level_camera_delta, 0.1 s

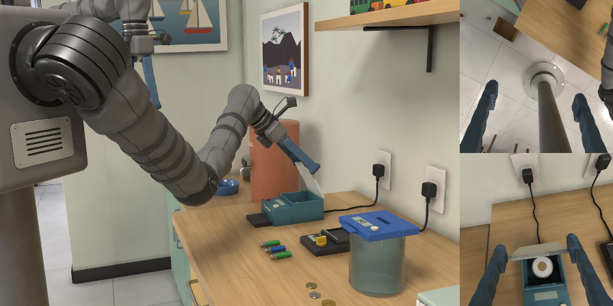R 197 300 1244, 66 72 19, 27 0 -96, 100. L -225 105 1135, 0 100 0, 60 0 -80, 124. Camera 457, -1 21 98, 100 4 0

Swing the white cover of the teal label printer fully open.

R530491508501500499497 L500500500
